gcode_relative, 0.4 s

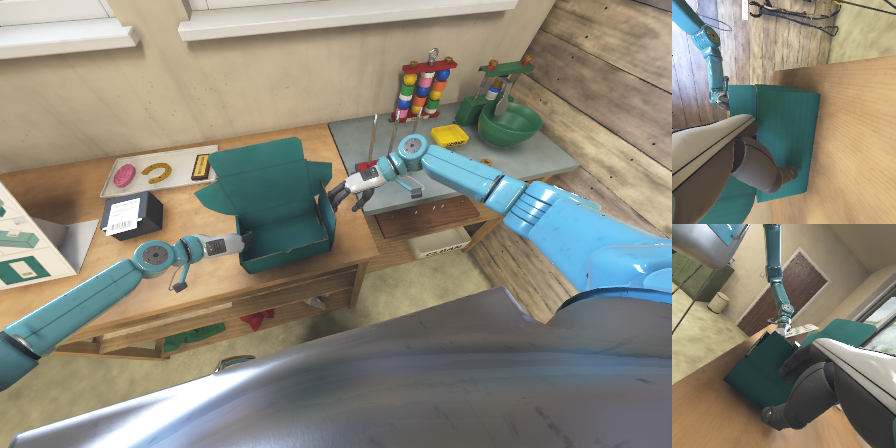R 461 -144 107, 0 40 -92, 2 92 40, 49, tips 15 14 125, 21 79 125, 4 79 125. L 484 157 35, 65 -19 -73, 17 98 -10, 3, tips 15 -38 123, 23 -57 125, 5 -56 125. Base. Head -15 57. Camera 102 -19 609, 52 -14 -84, -27 -96 0

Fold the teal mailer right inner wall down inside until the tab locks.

T1 G91 G1 X-0.9 Y50.1 Z2.9 A-0.4 B0.0 C0.4 S49.6
T1 M100 (middle) -1.0 -0.4 -0.1
T2 G91 G1 X0.0 Y0.0 Z0.0 A0.0 B0.0 C0.0 S0.0
